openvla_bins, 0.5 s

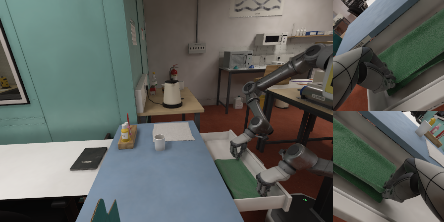R 428 276 1009, 5 93 36, -100 6 -3, 0, tips 17 45 135, 25 56 136, 5 53 136, -11 51 132. L 442 370 764, 5 93 36, 100 -6 3, 0, tips 17 -43 135, 25 -54 136, 6 -54 137, -11 -51 132. Base. Camera 1381, -4 -93 -36

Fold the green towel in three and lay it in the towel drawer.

129 129 128 128 128 128 0 128 128 128 128 128 128 128 128 128 128 128 128 129 129 128 128 128 128 0 128 128 128 128 128 128 128 128 128 128 128 128 128 128 128
